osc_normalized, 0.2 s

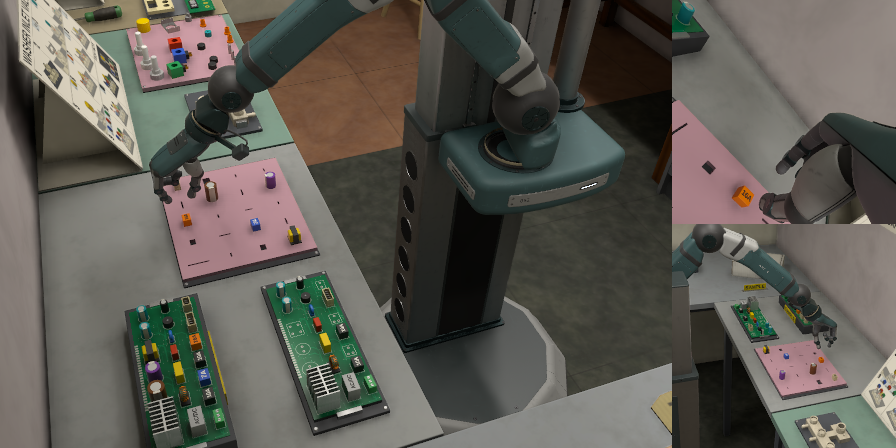R -58 -613 84, -15 0 -99, 0 -100 0, 14, tips 15 26 124, 16 68 126, 7 43 74. Base. Camera 975 -664 909, -70 24 -67, 32 95 0

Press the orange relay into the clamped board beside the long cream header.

[-0.017, 0.024, -0.093, -0.010, 0.006, -0.001, 0.69, 0.000, 0.000, 0.000, 0.000, 0.000, 0.000, 0.000, 0.000, 0.000, 0.000, 0.000, 0.000]
